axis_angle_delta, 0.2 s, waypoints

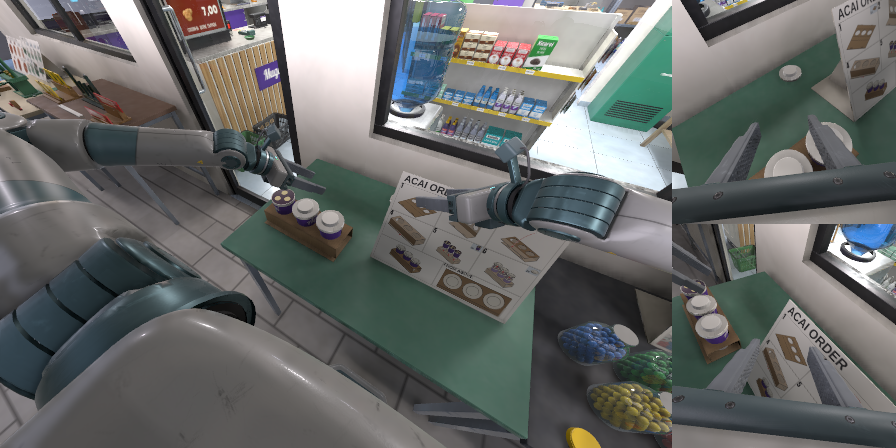R 571 46 300, 50 57 -64, 75 -66 1, 72. L 543 385 218, 65 -39 -65, -51 -86 0, 72. Base. Head 32 50. Camera 121 43 670, 54 34 -77, 53 -85 0

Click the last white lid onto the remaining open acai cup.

right position: -0.2 0.0 0.1; rotation: -0.05 0.13 -0.99 0.3
left position: 7.7 -6.0 -0.8; rotation: -0.11 -0.20 0.97 0.8; gripper: 7.8
base: 0.0 0.0 0.0
head: -0.1 0.0
